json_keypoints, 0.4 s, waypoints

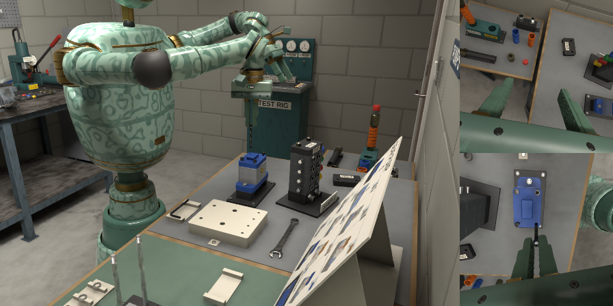R 516 -46 211, -1 0 -100, -96 -27 1, 9. L 518 260 296, 57 -1 -82, 0 -100 1, 67. Base. Camera 908 -999 506, -41 84 -35, 90 43 0
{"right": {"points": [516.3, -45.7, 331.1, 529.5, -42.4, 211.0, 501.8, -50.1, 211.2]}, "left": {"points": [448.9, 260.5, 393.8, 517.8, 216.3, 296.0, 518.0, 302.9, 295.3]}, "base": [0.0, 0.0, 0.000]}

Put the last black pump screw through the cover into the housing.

{"right": {"points": [515.3, -43.4, 325.2, 524.3, -40.8, 205.2, 505.1, -46.2, 205.3]}, "left": {"points": [449.0, 260.0, 393.9, 517.9, 215.7, 296.0, 518.1, 302.4, 295.4]}, "base": [-0.1, -0.1, 0.001]}
